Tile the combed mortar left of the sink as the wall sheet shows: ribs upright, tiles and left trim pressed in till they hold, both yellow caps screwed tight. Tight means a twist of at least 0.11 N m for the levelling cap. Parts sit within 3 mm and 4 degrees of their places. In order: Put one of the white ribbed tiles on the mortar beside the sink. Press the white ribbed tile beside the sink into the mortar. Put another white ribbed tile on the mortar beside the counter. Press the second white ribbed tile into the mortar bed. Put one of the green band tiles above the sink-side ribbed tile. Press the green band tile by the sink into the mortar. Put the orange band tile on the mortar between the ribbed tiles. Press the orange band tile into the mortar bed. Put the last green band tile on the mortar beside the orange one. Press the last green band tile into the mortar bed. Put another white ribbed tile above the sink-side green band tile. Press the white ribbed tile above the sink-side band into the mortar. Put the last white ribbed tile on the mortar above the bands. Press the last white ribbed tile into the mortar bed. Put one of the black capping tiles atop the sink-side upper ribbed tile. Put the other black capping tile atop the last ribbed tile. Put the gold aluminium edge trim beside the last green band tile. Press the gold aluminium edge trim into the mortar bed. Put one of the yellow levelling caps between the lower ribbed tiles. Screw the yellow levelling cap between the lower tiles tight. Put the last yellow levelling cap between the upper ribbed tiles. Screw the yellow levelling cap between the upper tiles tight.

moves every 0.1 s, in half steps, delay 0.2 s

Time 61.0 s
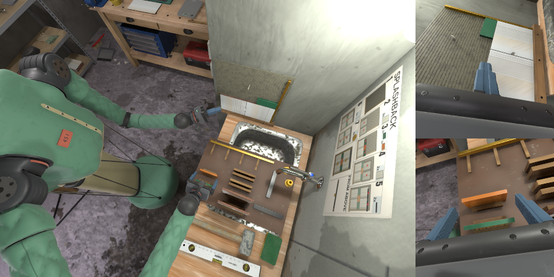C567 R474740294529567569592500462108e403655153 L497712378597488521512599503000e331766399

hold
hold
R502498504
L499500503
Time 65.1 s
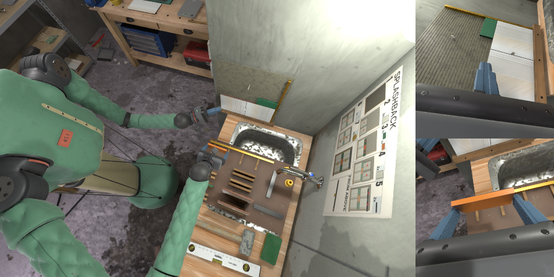C567 R492720326529567568592500460099e427656173 L497712378597488521512599503000e331766399

R555468583e561502581
R555468583500504500500e558502584
R555468583e557496587
R556470585e554498590
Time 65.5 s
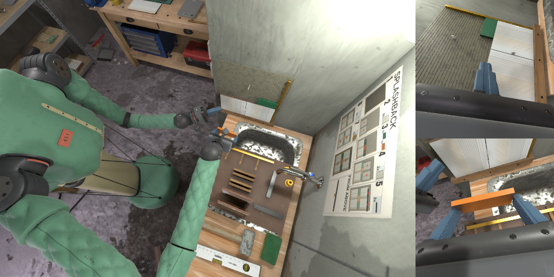C567 R504713345531567567591500458099e441656190 L497712378597488522512599503000e331766399

R555474588499502498500e550500592
R553478588499504498500e547498595
R551482589e544498599
R551486589502502499500e538502599
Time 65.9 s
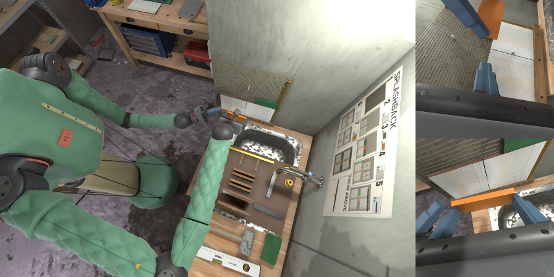C567 R517708363532567566590500456099e452655208 L497712378597488522512599503000e330766399

R540494574
R527496558
R513498529
hold
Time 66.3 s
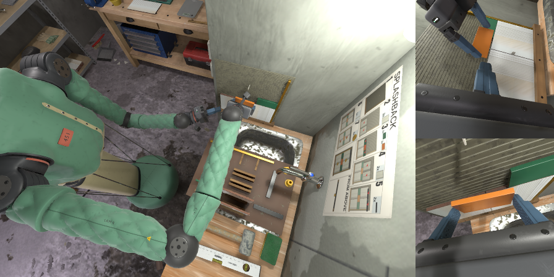C567 R528707381533567566589500455099e460654227 L497712378597488522512599502000e330766399

hold
hold
hold
hold
